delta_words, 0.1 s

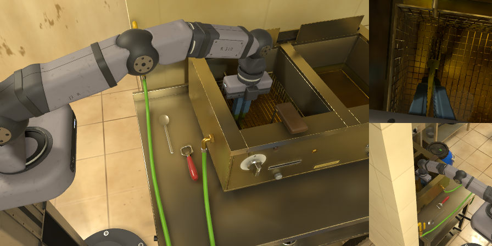R 159 658 589, -5 100 -1, 97 5 23, 11. Camera 774, -1 75 66, 100 2 0

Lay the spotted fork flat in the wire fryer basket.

R down 7 tipaway 0 close 11
